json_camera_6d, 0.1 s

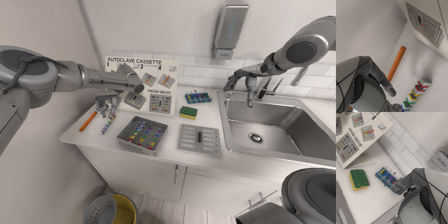R 276 -65 502, 0 76 66, -31 -62 72, 104, tips 9 -10 133, 25 112 135, 6 113 135, -11 113 131. L -310 18 641, -9 98 16, 98 11 -14, 7, tips 16 -34 134, 17 -67 135, 7 -47 80, -11 -43 71. Base. Head -18 41. Camera 491, 0 -76 -65
{"right": {"position": [0.276, -0.065, 0.502], "rotation": [-0.952, 0.200, -0.232, -0.306, -0.624, 0.719], "gripper": 0.104, "thumb": [0.009, -0.010, 0.133], "index": [0.025, 0.112, 0.135], "middle": [0.006, 0.113, 0.135], "ring": [-0.011, 0.113, 0.131]}, "left": {"position": [-0.310, 0.018, 0.641], "rotation": [0.152, -0.143, 0.978, 0.985, 0.108, -0.137], "gripper": 0.007, "thumb": [0.016, -0.034, 0.134], "index": [0.017, -0.067, 0.135], "middle": [0.007, -0.047, 0.080], "ring": [-0.011, -0.043, 0.071]}, "base": [0.000, 0.000, 0.000], "head": [-0.309, 0.710]}

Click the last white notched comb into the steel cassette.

{"right": {"position": [0.276, -0.065, 0.502], "rotation": [-0.952, 0.200, -0.231, -0.306, -0.624, 0.719], "gripper": 0.104, "thumb": [0.009, -0.010, 0.133], "index": [0.025, 0.112, 0.135], "middle": [0.007, 0.113, 0.135], "ring": [-0.011, 0.113, 0.131]}, "left": {"position": [-0.310, 0.021, 0.644], "rotation": [0.153, -0.147, 0.977, 0.984, 0.117, -0.136], "gripper": 0.007, "thumb": [0.016, -0.034, 0.134], "index": [0.016, -0.067, 0.135], "middle": [0.006, -0.047, 0.079], "ring": [-0.011, -0.044, 0.071]}, "base": [0.000, 0.000, 0.000], "head": [-0.307, 0.709]}
